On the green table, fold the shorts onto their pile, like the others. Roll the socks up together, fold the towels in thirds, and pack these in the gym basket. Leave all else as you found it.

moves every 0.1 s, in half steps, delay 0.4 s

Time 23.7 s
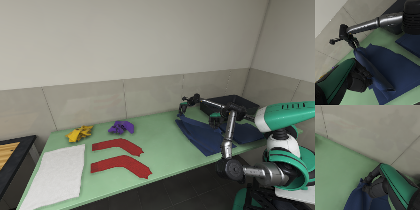C527 R553665538471595490465500594000t515534625i522549625m508549626r487547622l472549609e655640495 L602646459498600499534500406000t515462624i522448626m503452626r488453622l473451609e586646371

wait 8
R496494497506502503500 L491490495502500500500
R493488495511504506500 L479480489508500501500
R489480490517506509500 L466468483514500504500
R486476488521508509500 L459462479516500504500
R482472485524510512500 L453456479517500505500
R480472487524510512500 L451456478517500505500
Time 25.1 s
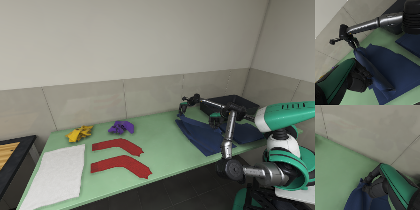C527 R553664538471595491466499594000t515534625i522549625m508549626r487547622l472549609e656641496 L601645459498600499534500406000t515462624i522448626m503452626r488453622l473451609e586646371

R482472487524510512500 L451456476517500507500
R482474487524510512500 L451456476517500507500e507502467
R482476487524510512500 L451456476519500505500e509498467
R483478489523508510500 L457460479517500505500e506504473
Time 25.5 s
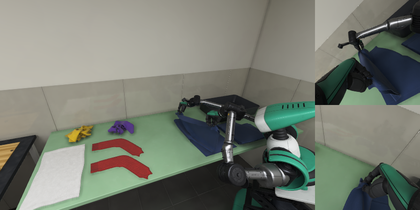C527 R550660536465593506471483594000t515534625i522549625m508549626r487547622l472549609e656640498 L593638455495599510534511407000t515462624i522448626m503452626r488453622l473451609e587647365

R493490495515506508500 L481484491510500504500
R506504503505502507500 L510512504501498504500
R517512511495498505500 L534530517495498503500
R522518512491496503500 L546540519491500503500
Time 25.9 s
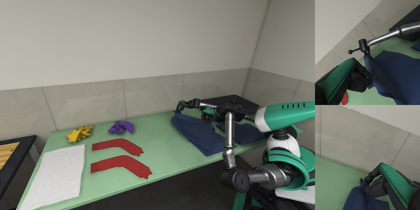C527 R546655534458588524480465592000t515535625i522550625m508550626r487547622l472549609e654640492 L583629452491597522533524409000t515462624i522448626m503452626r488453622l473451609e588647358

R523522510488496502500 L550544520490500502500
R523524510488496502500 L548546519490500502500
R522524512488496502500 L548546519491500503500
R522522512488496502500 L550544520492500501500
